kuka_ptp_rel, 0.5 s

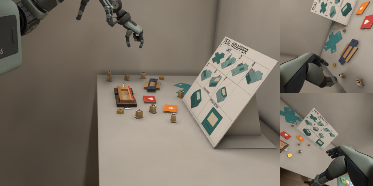R joints 157 1 77 99 73 -27 9, 403 49 342, 0 0 -100, 100 0 0, 81, tips 13 -10 103, 18 89 104, 3 90 105, -11 90 102. L joints 134 10 -72 101 -56 2 -25, 428 554 175, -3 23 -97, -100 -10 1, 25, tips 13 -13 105, 13 -65 105, 5 -37 62, -9 -34 55. Torso joints 673. Base. Camera 738 -972 461, -17 93 -31, 98 19 4

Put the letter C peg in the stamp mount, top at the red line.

R: PTP_REL {A1 0.08, A2 0.17, A3 0.08, A4 0.18, A5 0.04, A6 -0.02, A7 0.04}
L: PTP_REL {A1 -13.06, A2 8.47, A3 7.72, A4 -12.44, A5 10.47, A6 8.70, A7 4.53}
L: GRIP(24.2)
L: SET_ring({ring_x 0.0, ring_y 0.0, ring_z 1.6})
